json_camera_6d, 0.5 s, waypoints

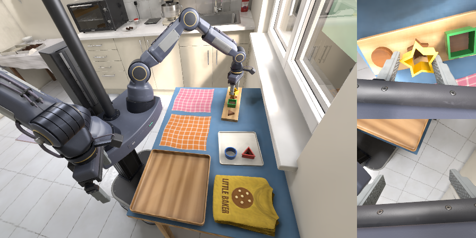R -209 172 496, 13 72 68, 27 64 -72, 110. L 343 -177 1060, 12 72 68, -60 60 -53, 55. Base. Camera 716, -12 -72 -68
{"right": {"position": [-0.209, 0.172, 0.496], "rotation": [0.955, -0.273, 0.113, 0.267, 0.637, -0.723], "gripper": 0.110}, "left": {"position": [0.343, -0.177, 1.060], "rotation": [0.792, 0.346, -0.502, -0.598, 0.600, -0.531], "gripper": 0.055}, "base": [0.000, 0.000, 0.000]}

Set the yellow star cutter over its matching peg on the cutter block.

{"right": {"position": [-0.209, 0.172, 0.496], "rotation": [0.958, -0.267, 0.107, 0.259, 0.639, -0.724], "gripper": 0.110}, "left": {"position": [0.348, -0.157, 1.079], "rotation": [0.788, 0.350, -0.506, -0.604, 0.598, -0.527], "gripper": 0.045}, "base": [0.000, 0.000, 0.000]}
